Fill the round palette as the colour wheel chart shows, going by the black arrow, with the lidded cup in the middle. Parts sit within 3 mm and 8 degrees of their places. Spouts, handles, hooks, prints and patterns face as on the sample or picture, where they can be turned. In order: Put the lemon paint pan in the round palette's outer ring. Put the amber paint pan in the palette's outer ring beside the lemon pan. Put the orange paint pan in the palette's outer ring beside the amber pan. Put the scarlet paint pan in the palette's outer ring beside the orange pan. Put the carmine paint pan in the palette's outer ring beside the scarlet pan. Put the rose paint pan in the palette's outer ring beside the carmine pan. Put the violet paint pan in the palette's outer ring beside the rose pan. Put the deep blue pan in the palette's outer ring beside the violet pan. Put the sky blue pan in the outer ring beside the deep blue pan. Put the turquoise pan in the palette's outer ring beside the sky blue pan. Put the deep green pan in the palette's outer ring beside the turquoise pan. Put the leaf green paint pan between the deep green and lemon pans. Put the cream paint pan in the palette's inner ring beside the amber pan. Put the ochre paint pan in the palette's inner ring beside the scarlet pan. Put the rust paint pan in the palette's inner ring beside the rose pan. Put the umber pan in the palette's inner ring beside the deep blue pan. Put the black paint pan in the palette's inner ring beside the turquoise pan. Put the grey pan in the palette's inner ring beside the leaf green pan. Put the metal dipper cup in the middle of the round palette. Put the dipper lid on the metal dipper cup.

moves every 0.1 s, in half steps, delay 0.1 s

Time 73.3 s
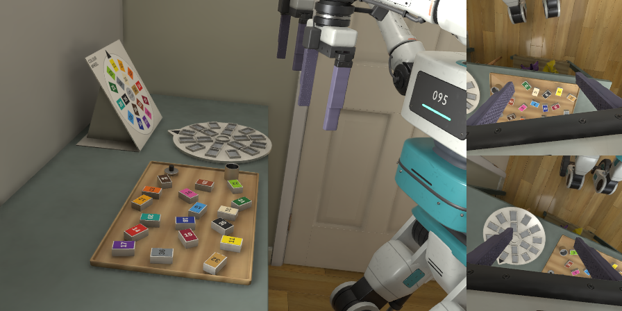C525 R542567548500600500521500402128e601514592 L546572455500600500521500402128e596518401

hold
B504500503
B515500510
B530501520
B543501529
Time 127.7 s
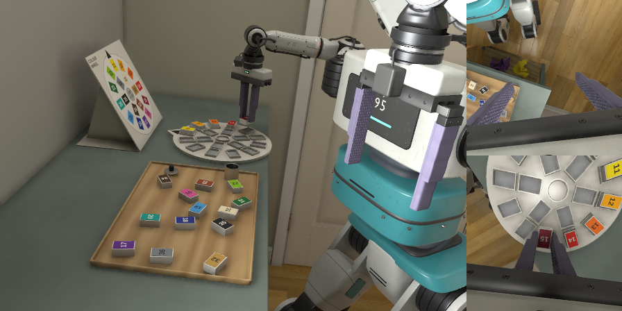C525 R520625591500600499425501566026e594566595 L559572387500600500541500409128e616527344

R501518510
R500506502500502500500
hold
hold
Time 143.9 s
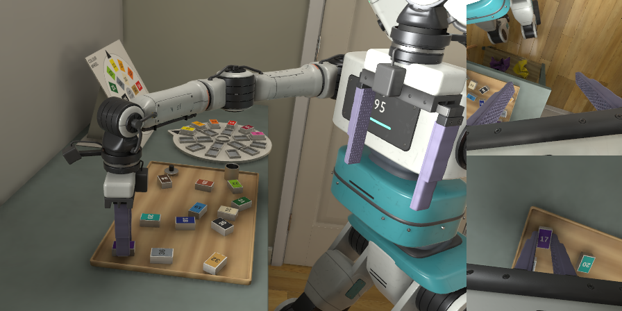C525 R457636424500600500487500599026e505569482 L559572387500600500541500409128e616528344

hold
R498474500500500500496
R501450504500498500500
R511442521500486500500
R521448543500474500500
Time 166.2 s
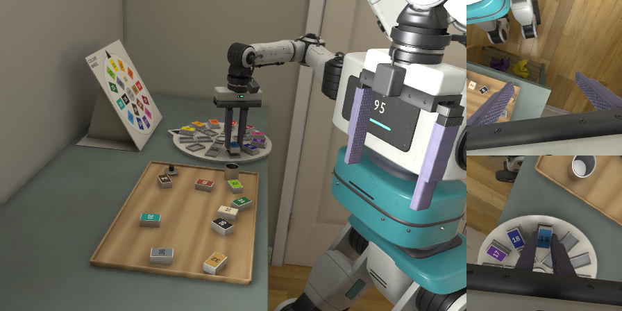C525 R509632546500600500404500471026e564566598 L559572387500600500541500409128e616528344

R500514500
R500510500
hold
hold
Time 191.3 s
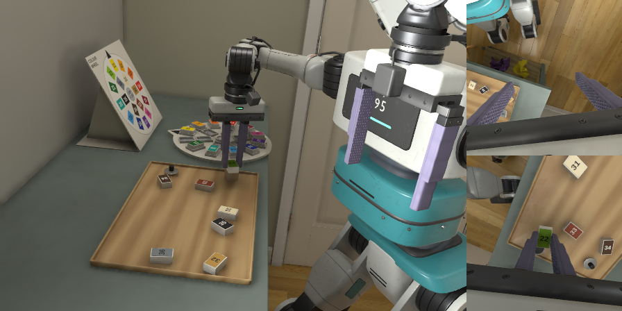C525 R507624503500600499402500480026e517568575 L559572387500600500541500409128e616527344

R448496597502566502500
R446498597502566502500
R448500597500566500500
R448502597500566500500
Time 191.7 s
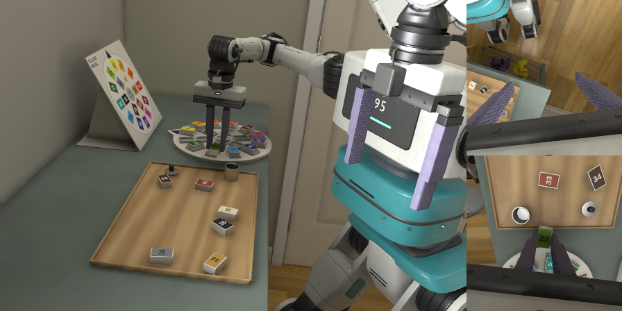C525 R495623524500600500405501530026e532566587 L559572387500600500541500409128e616527344

R448502597502566502500
R448500597502566502500e529500516
R448500597502566502500e520504511
R448502595502564500500e511504504
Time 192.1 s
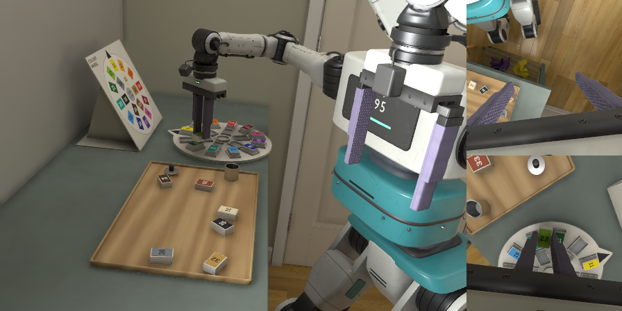C525 R484623546500600499431501573026e542565592 L559572387500600500541500409128e616527344

R452508586502558500500
R460518573502548502500
R473526549502532502500
R486530526500518502500
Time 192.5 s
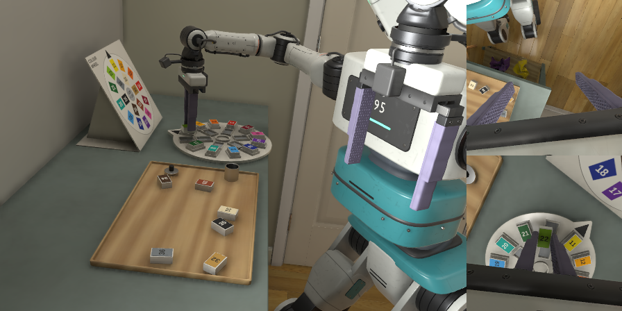C525 R474626563501600500466500594026e543565592 L559572387500600500541500409128e616527344

R495520509
hold
hold
hold
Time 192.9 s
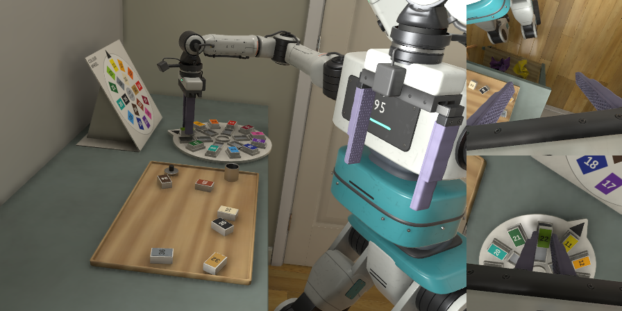C525 R473629565500600500471500596026e543565593 L559572387500600500541500409128e616527344

hold
R500510498
R502522498
R502524500
R500520500
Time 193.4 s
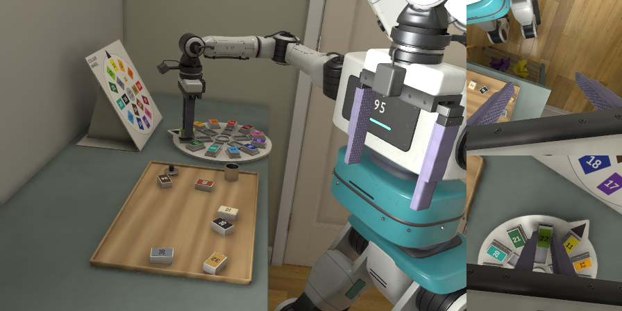C525 R473632565500600500471500596026e543565593 L559572387500600500541500409128e616527344

R500514500
R500510500
hold
hold
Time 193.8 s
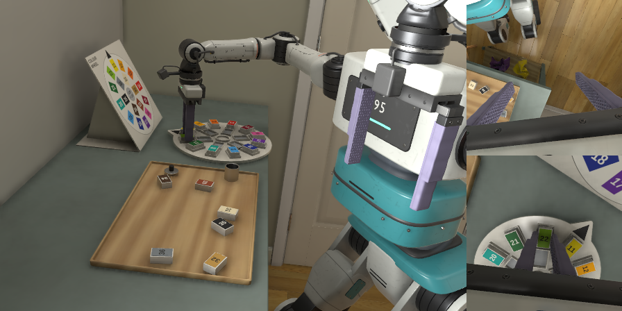C525 R473635565500600500471500596026e544565593 L559572387500600500541500409128e616527344

R500504500500500500511
hold
hold
hold
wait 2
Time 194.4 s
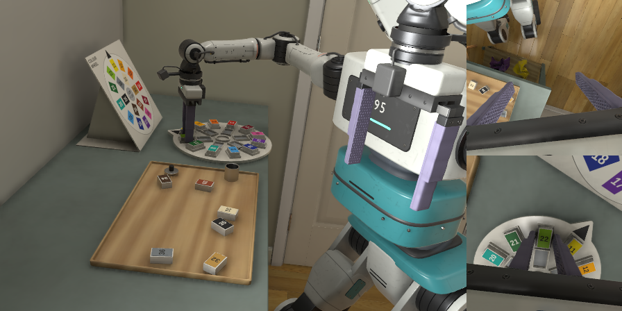C525 R473635565500600500471500596037e543565593 L559572387500600500541500409128e616527344

R502486498
R503462493
R508452474500504500500
R518460445500508498500
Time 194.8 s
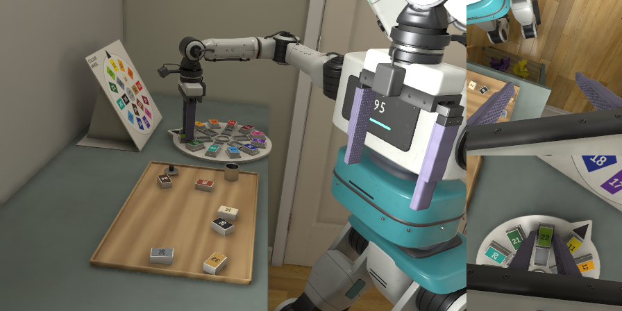C525 R474632565500600500471500596037e544565593 L559572387500600500541500409128e616527344

R524474419500510498500
R530488404500514500500
R533498398500518500500
R535500396500518500500
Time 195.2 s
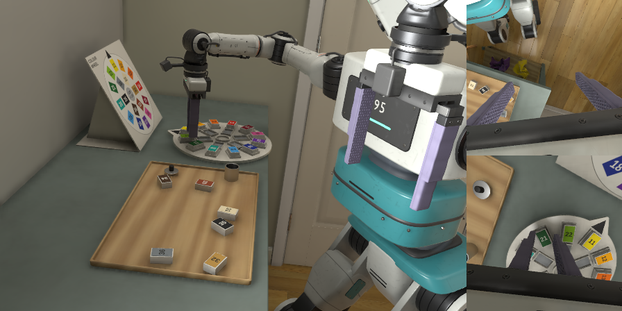C525 R479625548500600500479500598037e540566591 L559572387500600500541500409128e616527344

R533500396500518498500
R533500398500518498500
R533502398498518498500e444502464 Le500498500
R533502398498518500500
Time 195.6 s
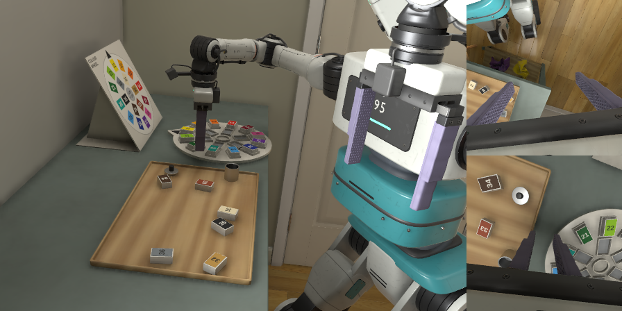C525 R486625526500600501492499600037e530568586 L559572387500600500541500409128e616527344

R533498396498518500500
R535500396500518498500
R535500398500518498500
R533500398498518500500e437500420
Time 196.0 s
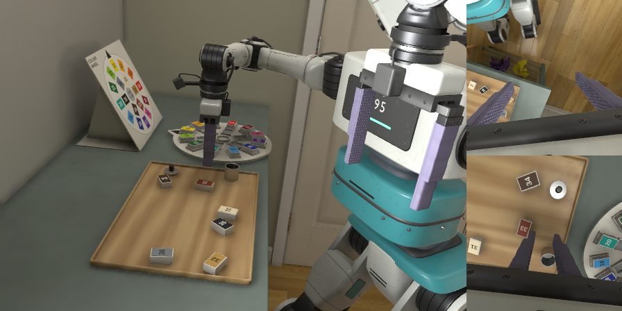C525 R494625503500600501505499600037e515569573 L559572387500600500541500409128e616527344

R533500398498518500500
R533500398498518500500
R531500400498516500500
R529502411500514500500
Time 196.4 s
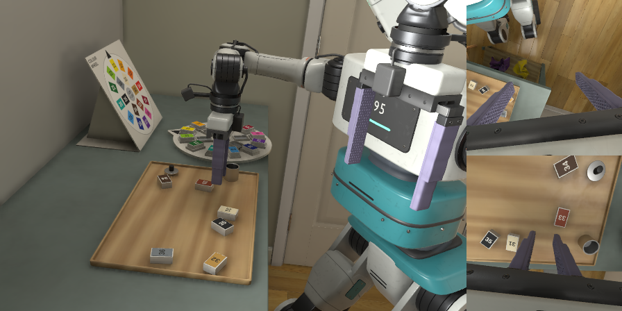C525 R501626480500600500519500598037e502569554 L559572387500600500541500409128e616528344

R523506428500512500500
R517512449498508500500
R510510472
R502504490
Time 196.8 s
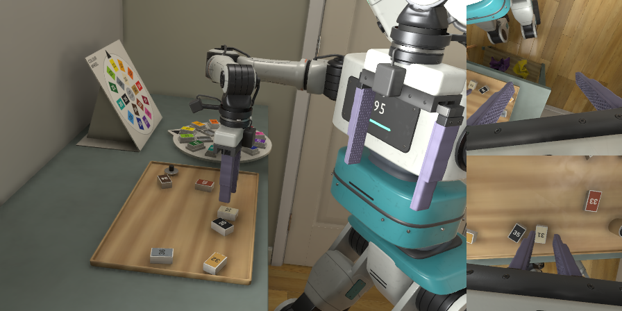C525 R506627464500600501527499596037e496570537 L559572387500600500541500409128e616528344

hold
hold
hold
R502524502
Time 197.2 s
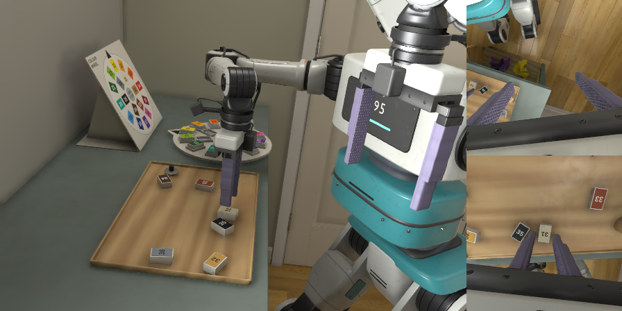C525 R507627463500600500528500596037e496570536 L559572387500600500541500409128e616528344

R504546501
R504544501
R502528500
R500514500
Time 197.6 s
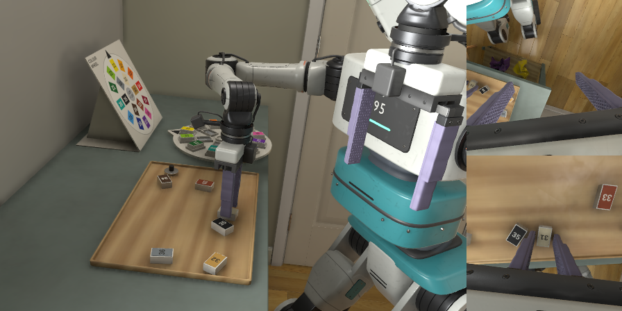C525 R508635463500600500528500596037e497574537 L559572387500600500541500409128e616528344

hold
hold
R500498500500500498485
hold
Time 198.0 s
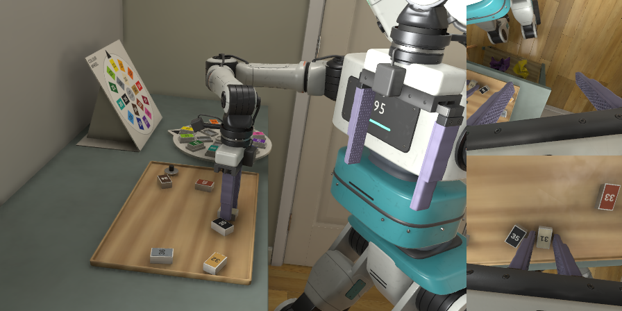C525 R508636463500600500527500596037e497575537 L559572387500600500541500409128e616528344

hold
hold
hold
hold
R500476500500500500496
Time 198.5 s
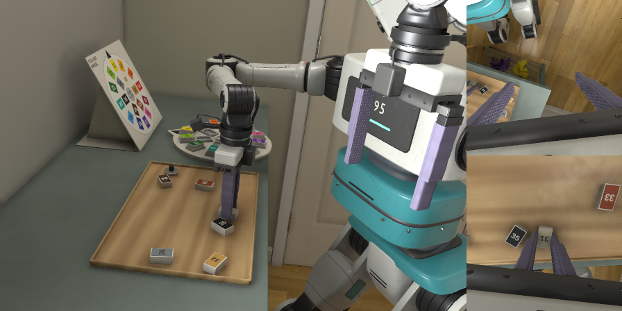C525 R507636463501600500528500596026e497575537 L559572387500600500541500409128e616528344

R499452504500496500500
R496442525500482502500
R492448552500466500500
R489466576500450500500
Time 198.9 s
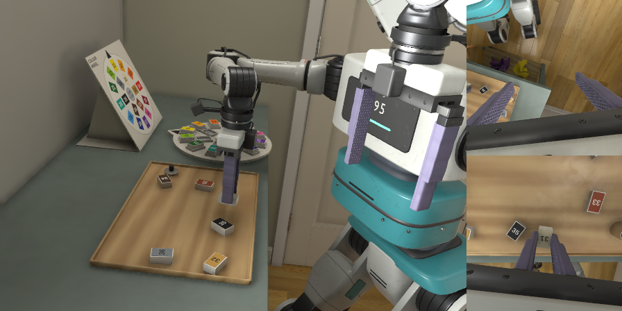C525 R507626467500600500518500598026e497571539 L559572387500600500541500409128e616528344

R486486595502440500500
R485496603502434500500e548492604
R486500605500432500500
R486500605500434500500
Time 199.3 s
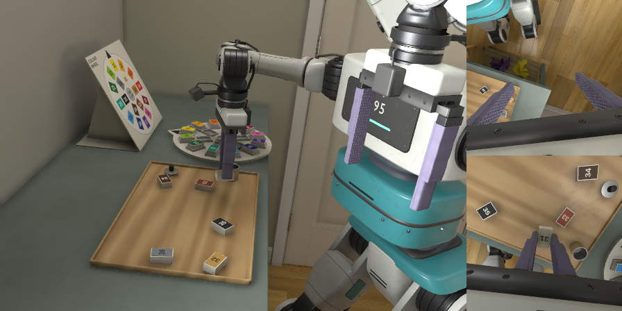C525 R504623488500600499473501596026e505569559 L559572387500600500541500409128e616528344

R486500605502434500500
R486500605502432500500
R485500603502432500500
R485500603502434500500
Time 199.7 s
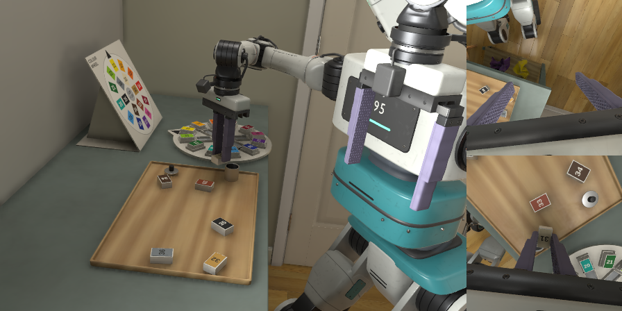C525 R501623511500600499429501571026e522568580 L559572387500600500541500409128e616528344

R484500606502434502500
R484500606500432502500
R485500603502432500500
R485500603502432500500
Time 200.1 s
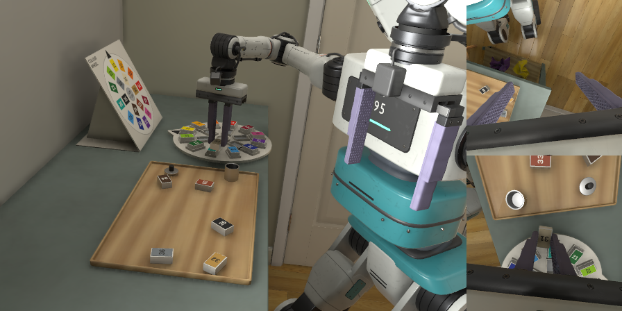C525 R497623534500600499404500528026e541566592 L559572387500600500541500409128e616528344

R485500603502432500500
R486500605500432500500
R484500606500432502500
R483500604502432502500e535498507
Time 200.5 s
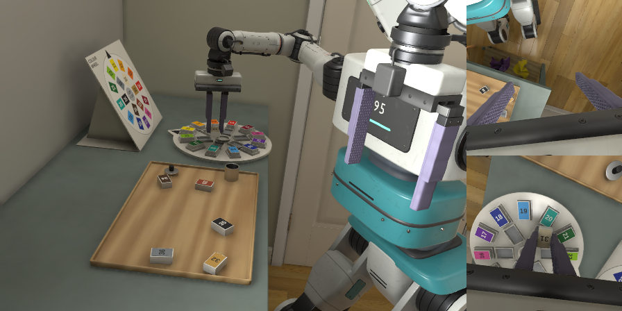C525 R494623557500600499402500478026e556564596 L559572387500600500541500409128e616528344

R485502601502434502500e525506504
R486510593502442500500
R490520580502450500500
R492526554502466502500
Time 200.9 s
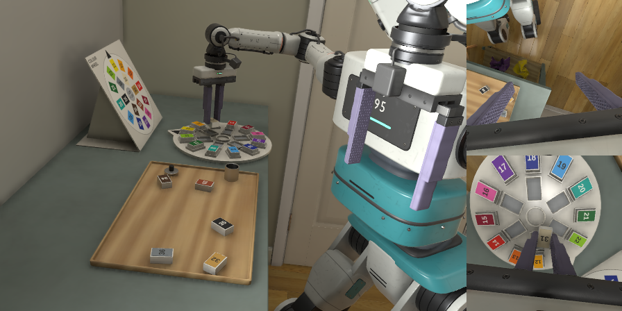C525 R491625578500600499422500437026e563564598 L559572387500600500541500409128e616527344

R496528527502480502500
R498516510
hold
R500500500
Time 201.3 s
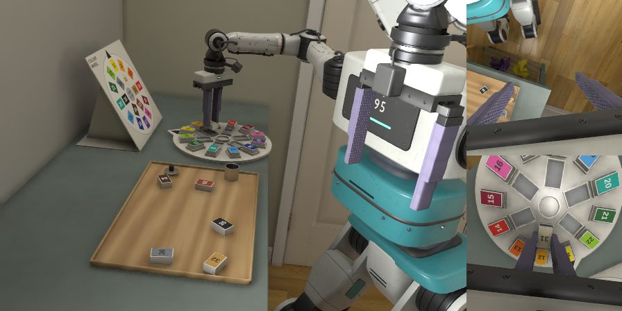C525 R490629584500600500431500427026e564563598 L559572387500600500541500409128e616527344

R500500498
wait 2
R498510500
R496520501500498500500
R496522501
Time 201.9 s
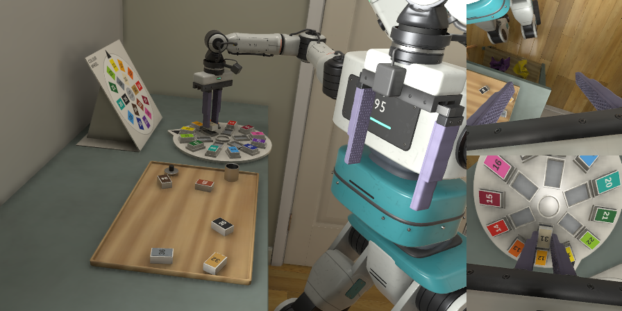C525 R490631584500600500431500427026e564563598 L559572387500600500541500409128e616527344

R498520500
R500514498
R500510498
R500506500
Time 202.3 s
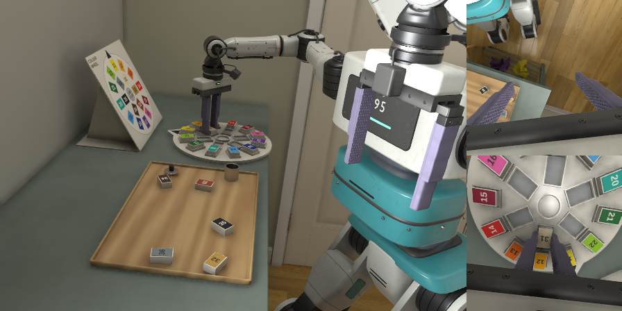C525 R489635584500600500432500427026e563563598 L559572387500600500541500409128e616527344

hold
hold
R500500500
hold
hold
hold
R500500500500500500511
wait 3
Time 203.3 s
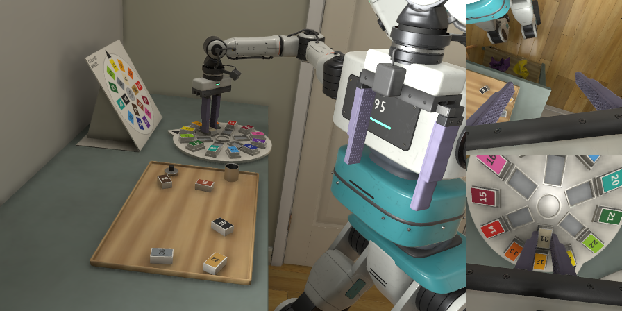C525 R489635584500600500432500427026e563563598 L559572387500600500541500409128e616527344

hold
hold
R500492498
R501472494
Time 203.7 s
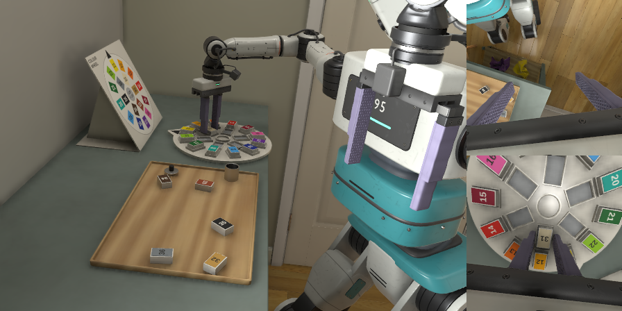C525 R489635584500600500432500427037e563563598 L559572387500600500541500409128e616527344

R503456477498502500500
R504460449500508500500
R506474420500516500500
R507488402500522498500
